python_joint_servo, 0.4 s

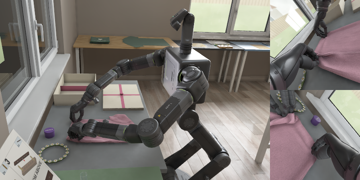R joints 67 29 -87 73 47 -40 38, 607 -107 16, 5 2 -100, 92 38 6, 0, tips 16 40 124, 21 54 125, 4 54 125, -13 49 121, -28 51 110. L joints 57 33 -74 71 99 -26 -42, 586 78 31, 19 -28 -94, -54 77 -34, 3, tips 15 -38 125, 21 -56 125, 4 -56 125, -13 -57 122, -27 -59 109. Torso joints 295. Base. Camera 475 1173 812, -16 -90 -41, -99 15 5
right.servo_j([1.171, 0.501, -1.519, 1.279, 0.816, -0.696, 0.669])
right.gripper.move(0.000)
right.move_thumb(0.016, 0.040, 0.124)
right.move_index(0.021, 0.054, 0.125)
right.move_middle(0.004, 0.054, 0.125)
right.move_ring(-0.013, 0.049, 0.121)
right.move_little(-0.028, 0.051, 0.110)
left.servo_j([1.001, 0.570, -1.289, 1.243, 1.725, -0.457, -0.740])
left.gripper.move(0.003)
left.move_thumb(0.015, -0.038, 0.125)
left.move_index(0.021, -0.056, 0.125)
left.move_middle(0.004, -0.056, 0.125)
left.move_ring(-0.013, -0.057, 0.122)
left.move_little(-0.027, -0.059, 0.109)
torso.move(0.295)
base.move(0.000, 0.000, 0.000)

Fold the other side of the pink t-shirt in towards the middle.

right.servo_j([1.167, 0.501, -1.521, 1.278, 0.814, -0.695, 0.669])
right.move_thumb(0.015, 0.039, 0.124)
left.servo_j([1.022, 0.495, -1.295, 1.167, 1.713, -0.459, -0.733])
left.gripper.move(0.004)
left.move_thumb(0.015, -0.037, 0.124)
